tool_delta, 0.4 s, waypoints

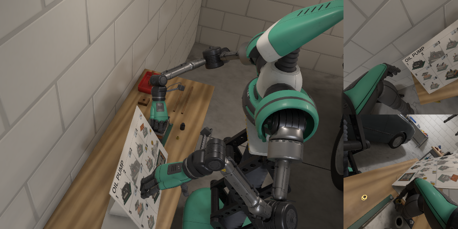R 64 1047 1058, 0 100 0, 15 0 -99, 2, tips 15 34 124, 16 59 124, 7 43 72, -10 41 64, -21 39 58. L 67 791 553, 0 100 0, 100 0 -9, 96, tips 15 12 123, 21 -106 124, 4 -106 125, -13 -107 122, -28 -104 102. Base. Camera 1132, 7 67 74, 99 -11 0

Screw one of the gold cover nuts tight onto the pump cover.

R501501500501500543498t502518493i503485494m500500494r500500495l500501496 L501501499 B500500500
